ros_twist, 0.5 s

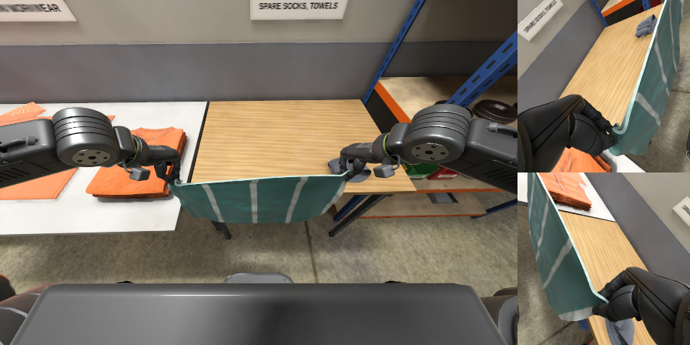R 378 -230 1027, -14 -8 -99, 86 48 -16, 0, tips 15 33 105, 23 41 105, 6 39 105, -8 36 47, -18 35 42. L 372 221 1026, -15 7 -99, -88 45 16, 0, tips 17 -26 105, 20 -40 105, 5 -36 104, -9 -36 47, -19 -35 43. Base. Head 0 55. Camera 124 0 1403, 57 0 -82, 0 -100 0

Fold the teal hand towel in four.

right_twist: {linear: {x: 0.174, y: -0.004, z: -0.017}, angular: {x: 0.08, y: -0.17, z: -0.08}}
right_gripper: {position: 0.000}
right_thumb: {thumb_x: 0.000, thumb_y: 0.000, thumb_z: 0.000}
right_index: {index_x: 0.000, index_y: 0.000, index_z: 0.000}
right_middle: {middle_x: 0.000, middle_y: 0.000, middle_z: 0.000}
right_ring: {ring_x: 0.000, ring_y: 0.000, ring_z: 0.000}
right_little: {little_x: 0.000, little_y: 0.000, little_z: 0.000}
left_twist: {linear: {x: 0.171, y: -0.012, z: -0.017}, angular: {x: -0.07, y: -0.18, z: 0.10}}
left_gripper: {position: 0.000}
left_thumb: {thumb_x: 0.000, thumb_y: 0.000, thumb_z: 0.000}
left_index: {index_x: 0.000, index_y: 0.000, index_z: 0.000}
left_middle: {middle_x: 0.000, middle_y: 0.000, middle_z: 0.000}
left_ring: {ring_x: 0.000, ring_y: 0.000, ring_z: 0.000}
left_little: {little_x: 0.000, little_y: 0.000, little_z: 0.000}
cmd_vel: {linear: {x: 0.000, y: 0.000}, angular: {z: 0.000}}
head: {pan: 0.00, tilt: 0.00}
